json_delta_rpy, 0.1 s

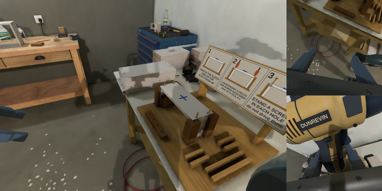R 295 -815 419, 63 -76 -13, -65 -43 -62, 50. L 447 160 254, 20 -68 -71, -96 -27 -1, 80. Base. Head -22 36. Camera 112 -35 513, 76 -30 -58, -37 -93 0

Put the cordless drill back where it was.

{"right": {"grip": 0.36}, "base": {"forward": -2.6, "left": -4.1, "turn_left": 0.7}}
